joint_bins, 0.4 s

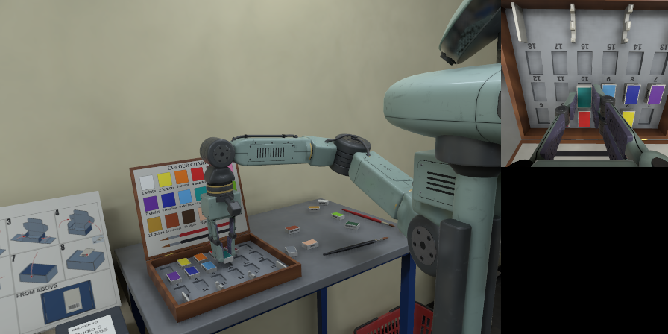R joints 14 106 -80 103 108 -95 84, 596 309 50, 0 0 -100, -12 99 0, 24. Torso joints 576. Base. Camera -176 548 422, 90 -38 -20, -40 -92 -6

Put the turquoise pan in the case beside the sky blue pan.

129 127 122 131 126 134 128 30 127 128 128 128
